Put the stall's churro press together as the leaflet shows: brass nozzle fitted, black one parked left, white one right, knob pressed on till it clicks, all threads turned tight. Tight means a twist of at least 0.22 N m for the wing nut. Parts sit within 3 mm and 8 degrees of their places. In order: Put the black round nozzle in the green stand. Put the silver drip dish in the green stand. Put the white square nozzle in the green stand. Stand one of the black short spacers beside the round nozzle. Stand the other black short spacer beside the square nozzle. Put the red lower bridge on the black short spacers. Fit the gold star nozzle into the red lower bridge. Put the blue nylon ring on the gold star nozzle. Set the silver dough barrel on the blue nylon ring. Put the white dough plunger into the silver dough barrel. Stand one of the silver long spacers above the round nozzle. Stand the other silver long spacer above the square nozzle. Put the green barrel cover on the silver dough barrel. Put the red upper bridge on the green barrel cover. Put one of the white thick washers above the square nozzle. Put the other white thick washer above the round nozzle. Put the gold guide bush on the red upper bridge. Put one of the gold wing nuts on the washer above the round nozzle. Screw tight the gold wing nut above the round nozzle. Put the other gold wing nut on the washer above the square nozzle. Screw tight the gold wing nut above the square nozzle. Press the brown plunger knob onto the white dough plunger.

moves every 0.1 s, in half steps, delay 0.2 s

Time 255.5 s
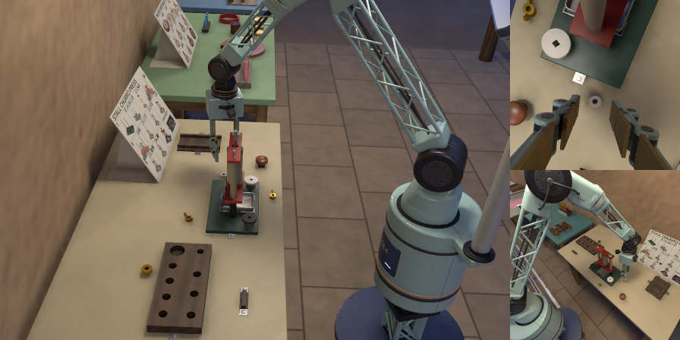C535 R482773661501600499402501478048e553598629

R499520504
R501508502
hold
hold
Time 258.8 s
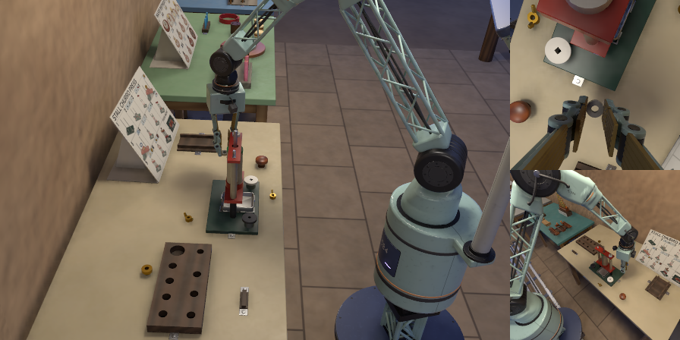C535 R482760656499600501403499477024e560592623

R506390465
R506392465
R505398467
R505410467
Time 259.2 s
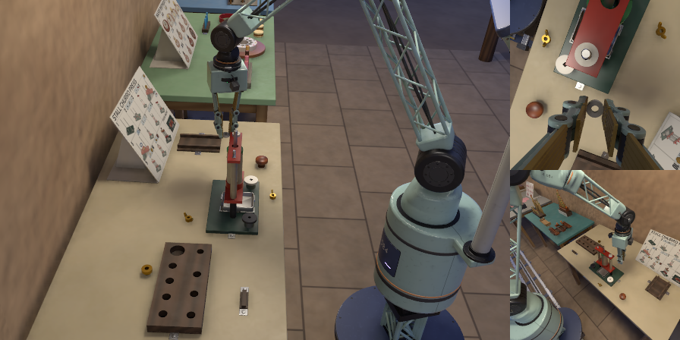C535 R483737649499600501403499477024e573582614

R505424467
R507438454
R510446430
R514452408
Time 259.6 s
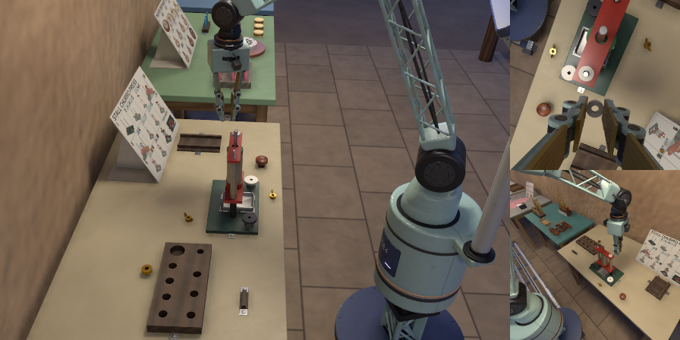C535 R485717642499600501403499477024e583576608

R516462395
R516478393
R516496395
R515508406
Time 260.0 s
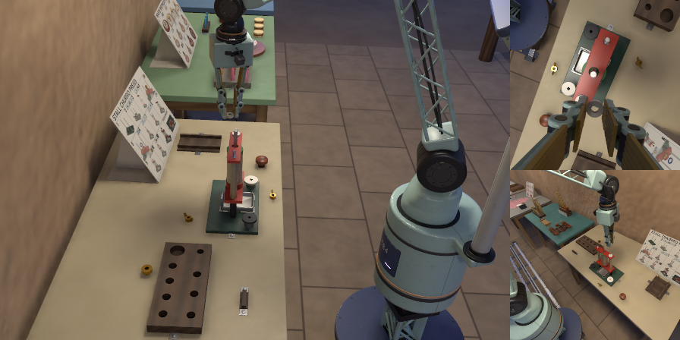C535 R488707625499600502403500477024e592571599

R512516423
R509518445
R507516467
R503512482
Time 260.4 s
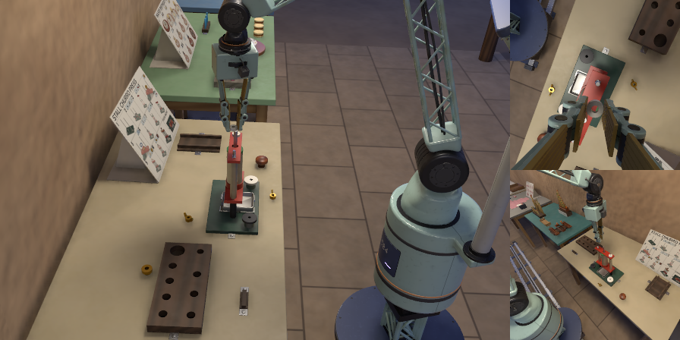C535 R491707605500600502403500477024e596569592

hold
hold
hold
hold
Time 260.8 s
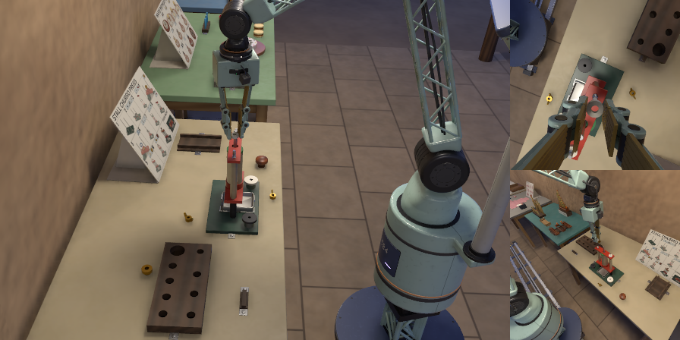C535 R492710601500600500403500477024e595570591

R500510500
R500520500
R500536500
R502544499
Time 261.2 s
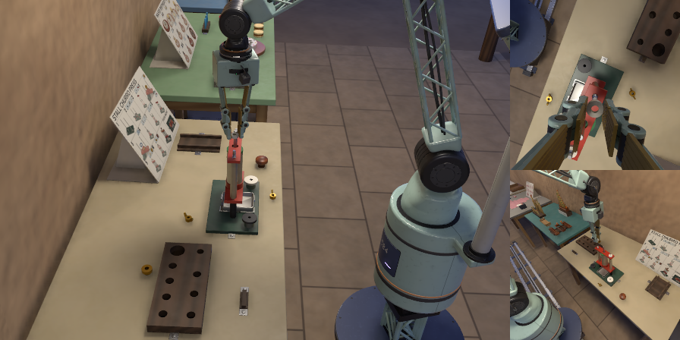C535 R492710601500600500403500477024e595570591

R500544500
R500532500
R500520500
R502516499
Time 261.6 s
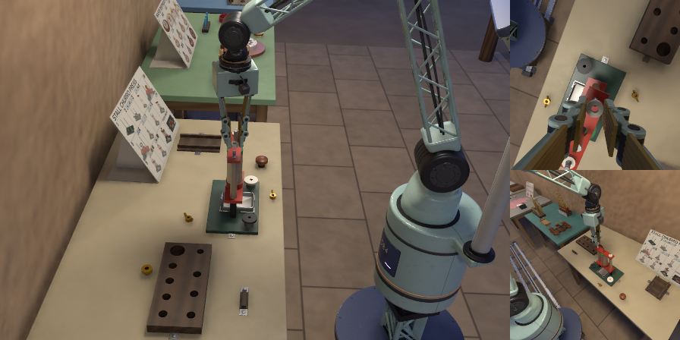C535 R492719601501600500403501477024e591571591

R500512500
R500510500
R500506500
hold
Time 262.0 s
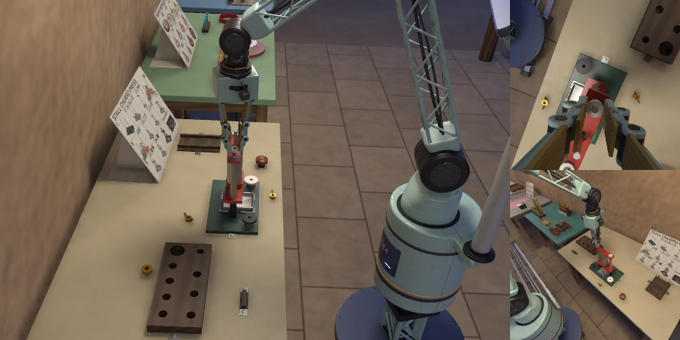C535 R492723601500600500403500477024e589572591

hold
R500508500
R500514500
R500520500
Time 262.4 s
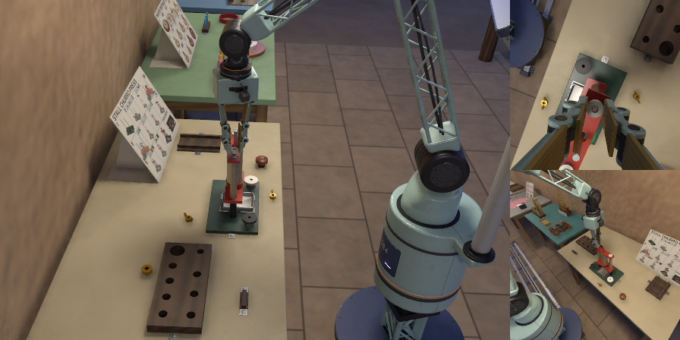C535 R492723601500600500403500477024e589572591

R500518500
R500518500
R500512500
R500506500
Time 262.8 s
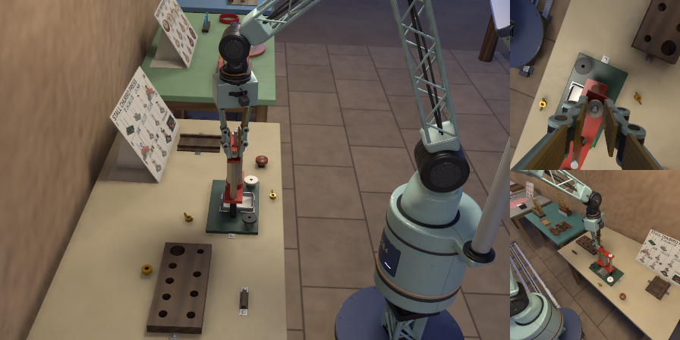C535 R491727601500600500403500477024e586573592

hold
hold
R500500500500500500514
hold
hold
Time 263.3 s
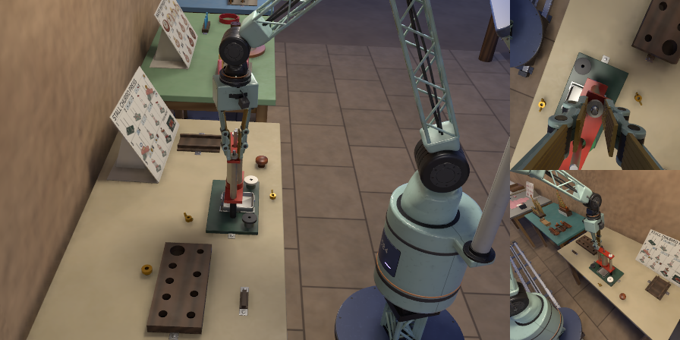C535 R492728601500600500403500477024e586573592

hold
R500494500
R500482500
R499460498
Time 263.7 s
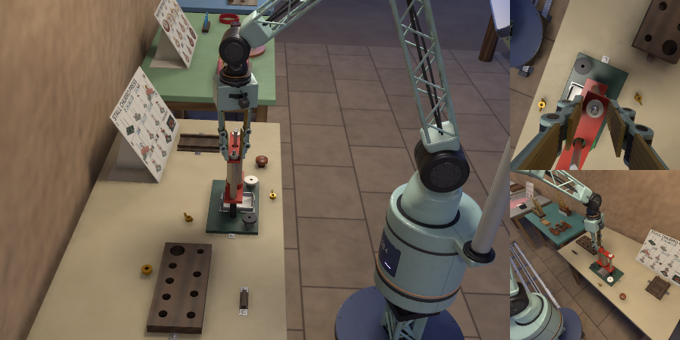C535 R492728601500600500403500477039e586573592

R497438497500502500500
R488436489500508500516
R476452476500518500500
R461480462499526498500
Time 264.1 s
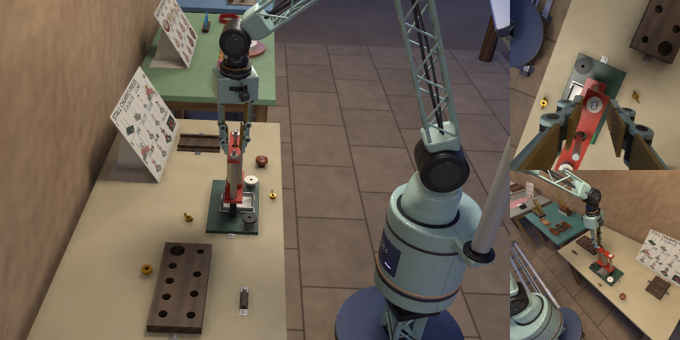C535 R491721600500600500403500477039e590571591

R454508451499534498500
R446532445500538500500
R445548443498538501500
R445558443498538501500
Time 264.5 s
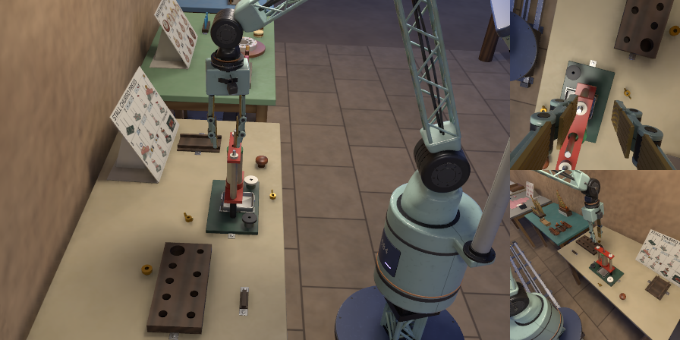C535 R484715593500600500400500495055e587572589

R443564444499540502500
R445566441499540502500
R445566441499540502500
R443566444499538502500
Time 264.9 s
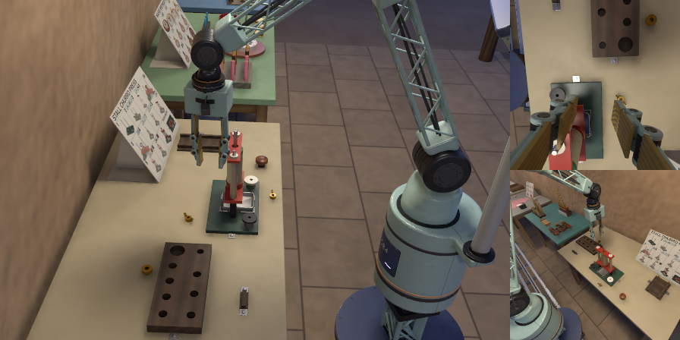C535 R473726582501600501403501523055e573579584

R445564443499538504500
R445564443497540505500
R445566441497540505500
R445566443499538504500
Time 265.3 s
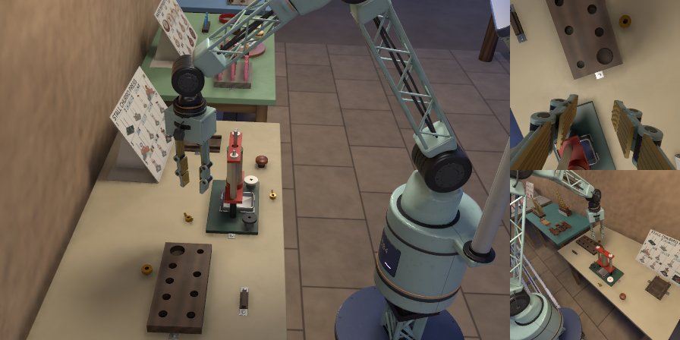C535 R462739570502600501413501550055e558588578

R445566443499538504500
R445566443499540502500
R445566443497540503500
R445566443497538505500
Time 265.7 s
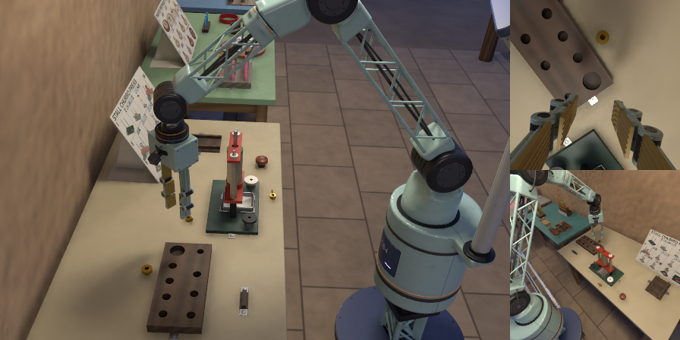C535 R450752558501600501431500572055e544598571

R448564445499538504500
R451558448499534504500
R455554455499530504500
R464544465497526505500
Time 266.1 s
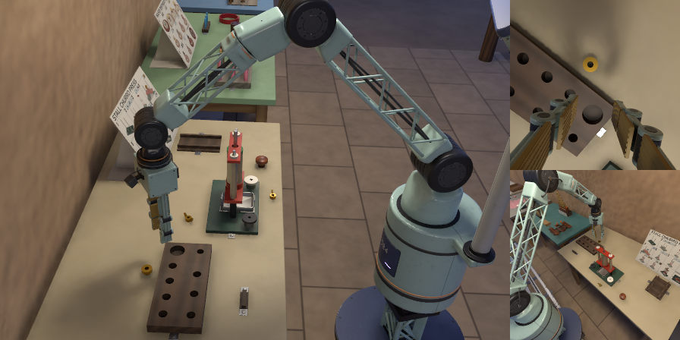C535 R439765547502600501454500589055e532611564

R472536469497520505500
R479526479497514503500
R488516487499510502500
R492508494
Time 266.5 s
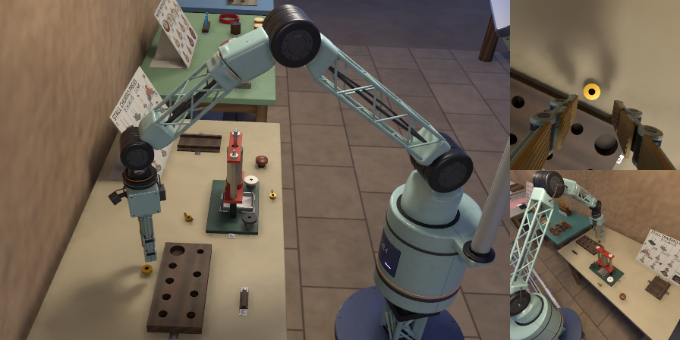C535 R431775538501600501473500596055e523622558

hold
hold
R500502500
hold
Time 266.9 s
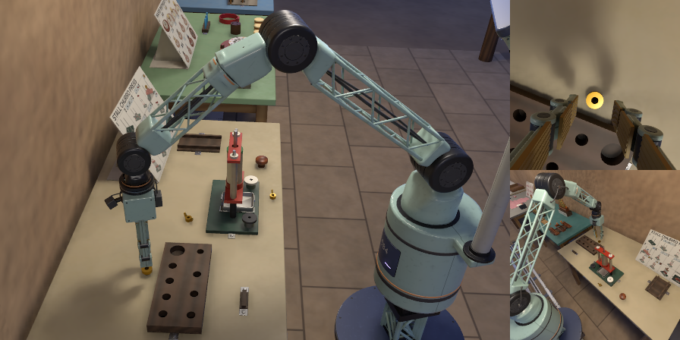C535 R430776537501600500476500597055e523622558

hold
R502508499
R500520500
R500536500
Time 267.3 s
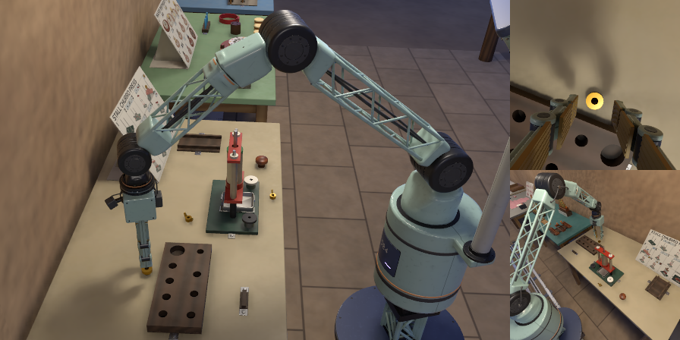C535 R430777537500600500476500597055e523622558

R500544500
R500542500
R500534500
R500524500
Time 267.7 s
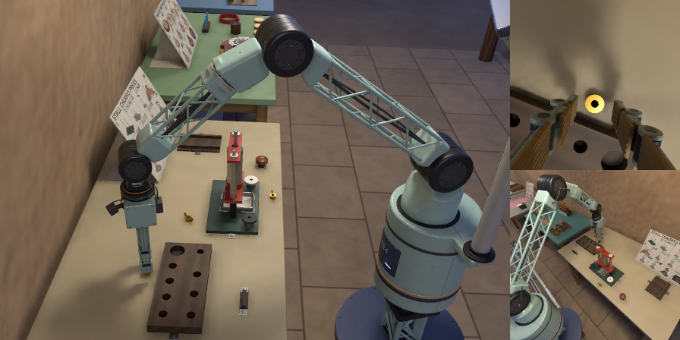C535 R430783537500600500476500597055e520626557

R500518500
hold
hold
hold
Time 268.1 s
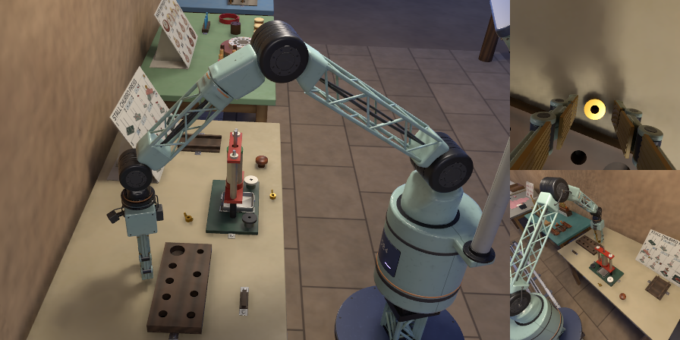C535 R430789537500600500476500597055e518629557

R500500500500500500460
R500500500500500500460
R500500500500500500460
R500500500500500500460
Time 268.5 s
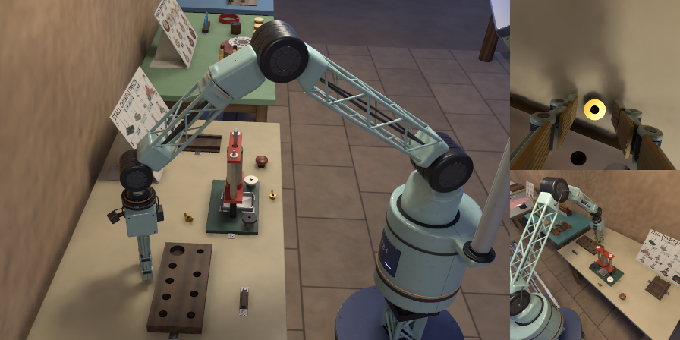C535 R430789537500600500476500597055e518629557

R500500500500500500468
hold
R500498500
R500488500
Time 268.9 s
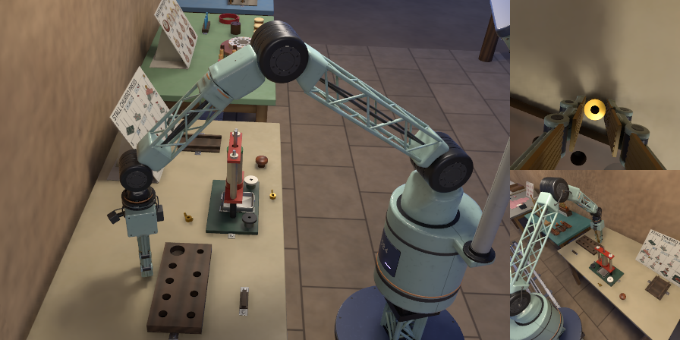C535 R430789537500600500476500597031e518629557

R502472501
R507446508
R513426517
R525414536
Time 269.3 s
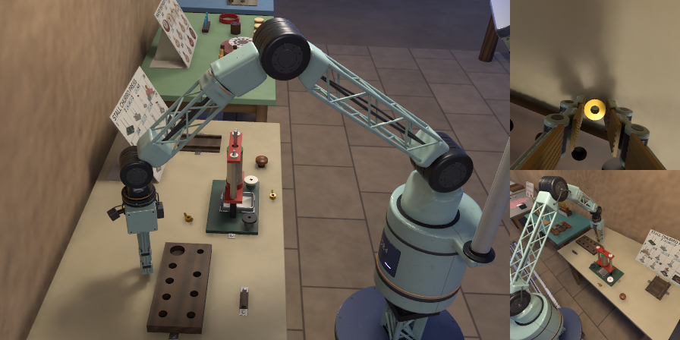C535 R430785537500600500476500597031e519627557

R538416551
R548422563
R554426567
R555430571
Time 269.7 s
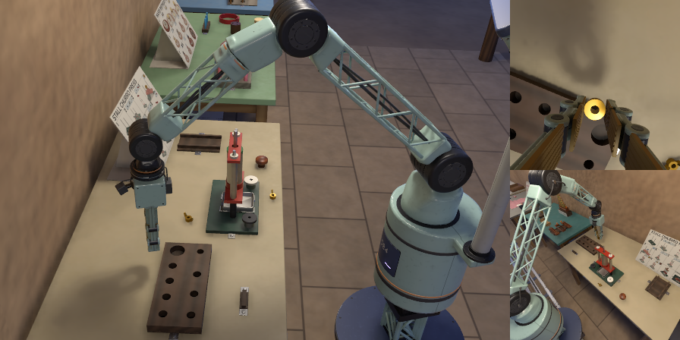C535 R436768545498600500476500597031e529614562

R555432571
R553432572
R553432572
R553432572
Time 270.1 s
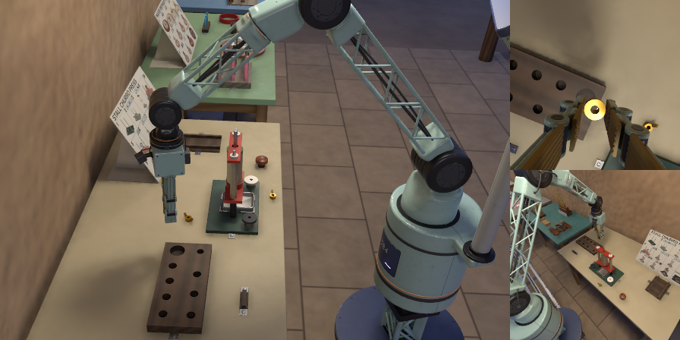C535 R447753560498600499476500597031e542600572

R553432572
R553432572
R553432572
R553432572
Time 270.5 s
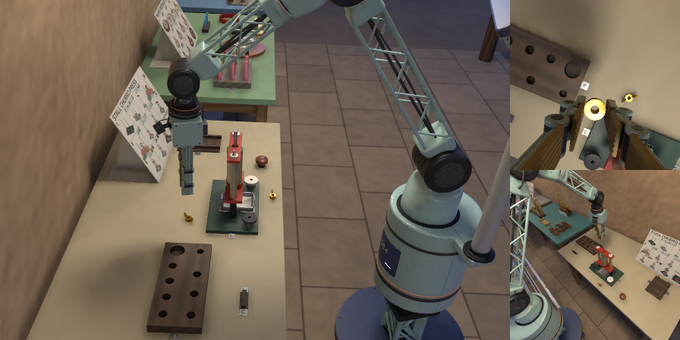C535 R459739575498600499476501597031e556589580

R555432571
R553432572
R555432571
R553432572
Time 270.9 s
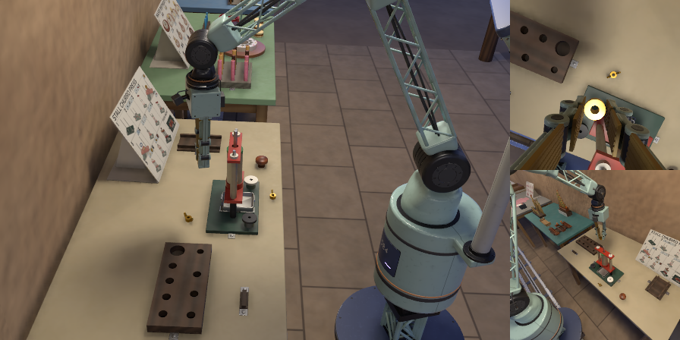C535 R470725590498600499476501597031e570580587

R552432570
R550436569
R547440565
R539452555
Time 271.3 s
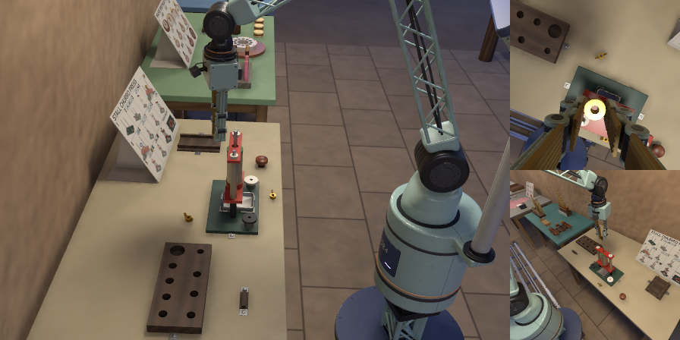C535 R481710604498600499476501597031e585573592

R532462543
R521476529
R512486517
R504494507
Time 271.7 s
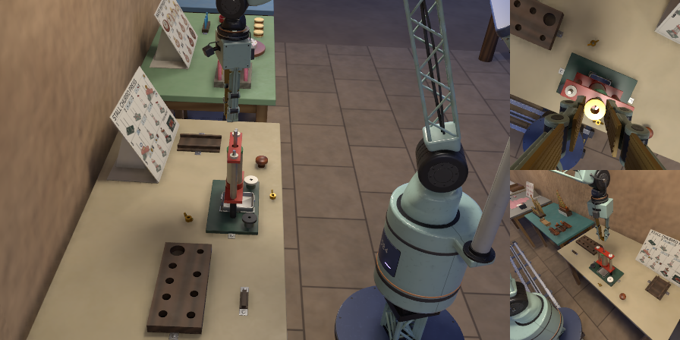C535 R489701615499600499476501597031e596570595

R501498502
hold
hold
hold
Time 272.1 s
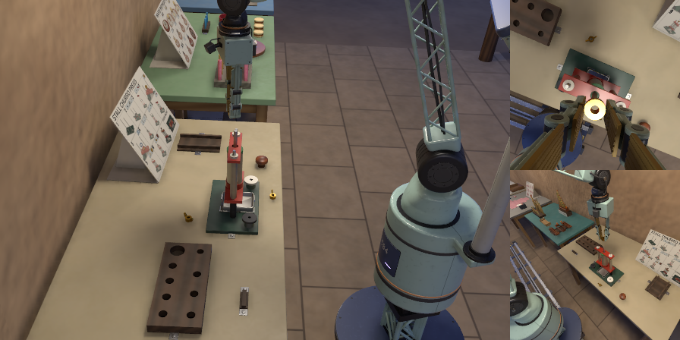C535 R490700616500600500476500597031e597569596

R502508501
R505520503
R509536503
R511544501
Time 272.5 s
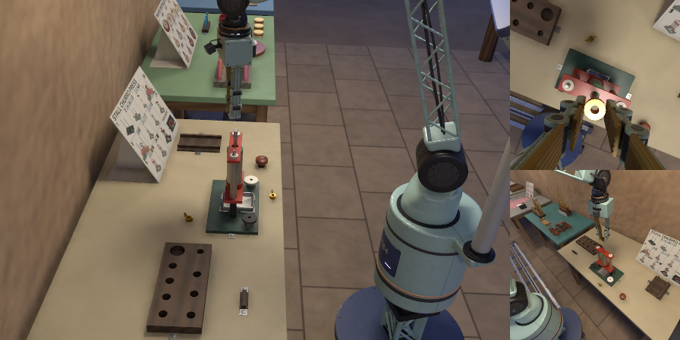C535 R490701616500600500476500597031e597569596

R506542500
R504532501
R500522500
R500516500
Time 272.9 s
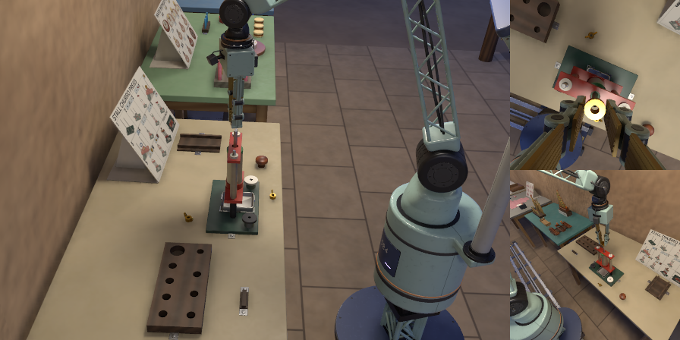C535 R492709617500600500476500597031e595570596

R500512500
R500510500
hold
hold
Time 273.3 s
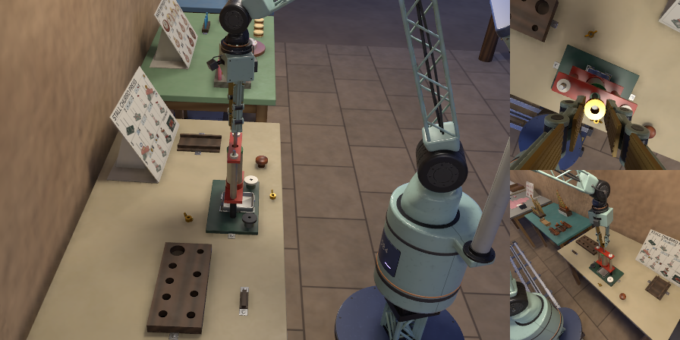C535 R492713617500600500476500597031e593571597

hold
hold
R500508500
R500518500
R500534500
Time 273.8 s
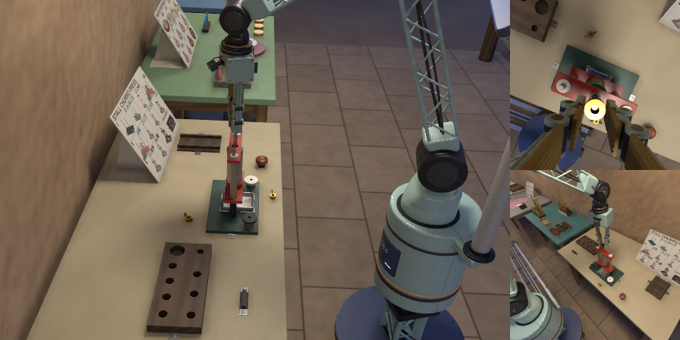C535 R492713617500600500476500597031e593571597

R500542500
R500544500
R500538500
R500526500
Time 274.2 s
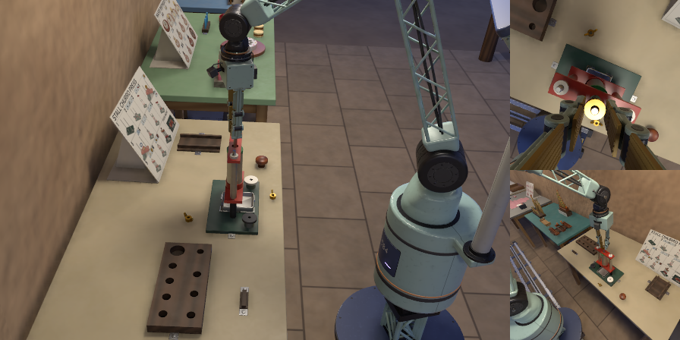C535 R492719617501600500476500597031e590572597

R500516500
R501508502
R501506502
hold
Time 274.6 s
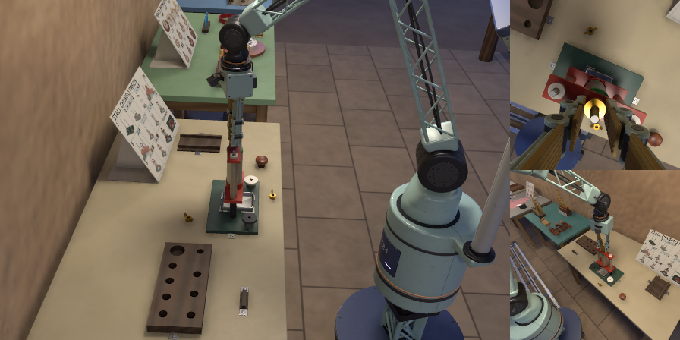C535 R492726617500600500476500597031e586573598

R498502499
R499500498
hold
R502500499
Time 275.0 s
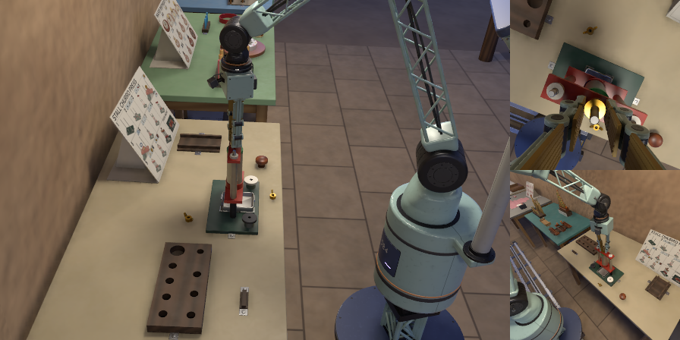C535 R492726617500600500476500597031e586573598

hold
R500504500
R500508500
R500510500
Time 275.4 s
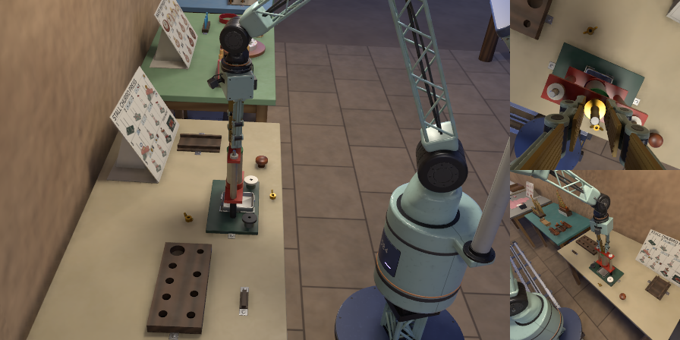C535 R492727617500600500476500597031e586573598

R500508500
hold
hold
hold
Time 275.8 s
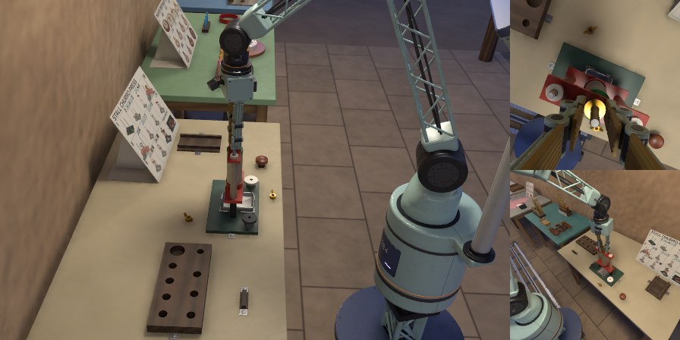C535 R492728617500600500476500597031e585574598

R500502500500500500513
hold
hold
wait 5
R500494500
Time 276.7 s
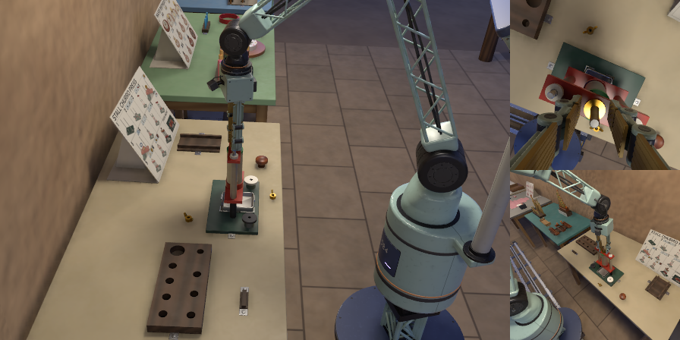C535 R492728617500600500476500597044e585574598

R500482500
R500458500
R500432500
R498418499500502500500
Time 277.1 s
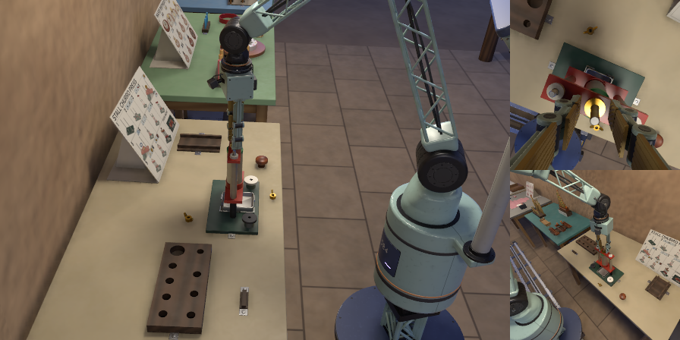C535 R492726617500600500476500597044e586573598

R493420498499506498500
R483438491499514498503
R470460484499524498503
R458488479499532498503
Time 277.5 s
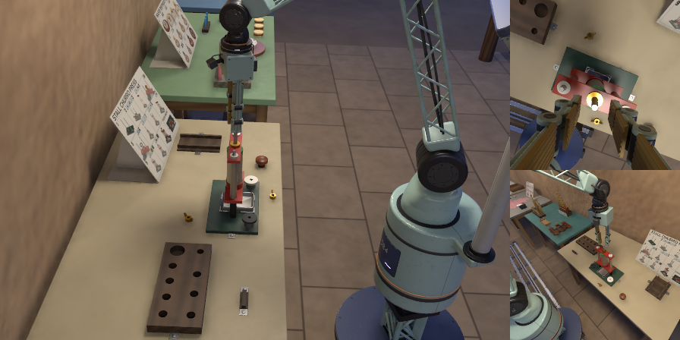C535 R491710616500600500479500598044e593570596

R452516479499538498500
R451542477500540500500
R451570475501538502500
R453590476499536502500
